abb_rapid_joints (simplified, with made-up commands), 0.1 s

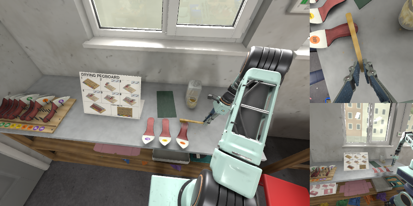R joints 21 57 -6 86 21 56 58, 487 -149 50, -17 32 -93, 97 -11 -22, 13. Torso joints 408. Base. Head 6 49. Camera -2 143 762, 66 7 -75, 10 -99 0
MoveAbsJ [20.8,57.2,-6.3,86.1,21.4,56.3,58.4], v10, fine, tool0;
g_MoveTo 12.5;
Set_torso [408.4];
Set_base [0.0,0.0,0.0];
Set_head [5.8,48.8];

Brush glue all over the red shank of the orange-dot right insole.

MoveAbsJ [20.2,57.3,-6.4,86.5,21.4,55.5,58.8], v60, fine, tool0;
g_MoveTo 9.0;
Set_base [0.0,-0.1,0.0];
Set_head [5.6,48.7];
